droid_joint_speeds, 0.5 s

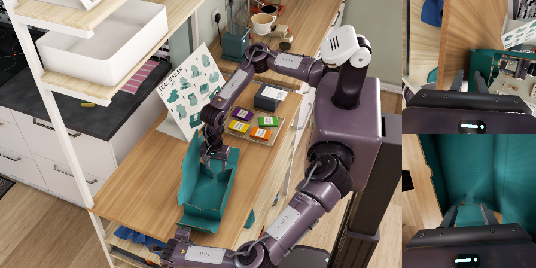R joints 89 22 -113 88 -67 1 68, 476 -86 82, -3 0 -100, 100 -3 -3, 56. L joints 54 55 -81 68 -47 43 104, 505 233 59, 6 -82 -57, -2 -57 82, 27. Torso joints 874. Base. Camera 176 999 1374, 22 -68 -70, -96 -27 -5

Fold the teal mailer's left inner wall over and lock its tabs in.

[0.00, 0.00, 0.00, -0.01, 0.00, 0.00, 0.00, 0.48, -0.57, 0.33, 0.34, 0.85, 0.92, -0.72, 0.48, 0.54, 0.001, 0.000, 0.000, 0.000]
